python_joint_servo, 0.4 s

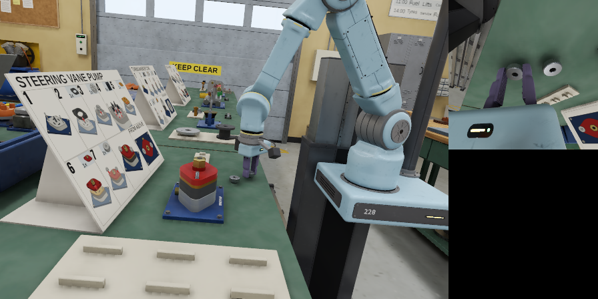R joints 69 32 -16 129 17 25 20, 116 -383 23, 0 1 -100, 76 -65 0, 27. Torso joints 527. Camera 906 -478 312, -96 3 -28, 0 100 9
arm.servo_j([1.207, 0.558, -0.273, 2.255, 0.296, 0.441, 0.348])
arm.gripper.move(0.027)
torso.move(0.527)

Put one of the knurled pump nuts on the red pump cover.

arm.servo_j([1.202, 0.498, -0.209, 2.177, 0.069, 0.570, 0.079])
arm.gripper.move(0.000)
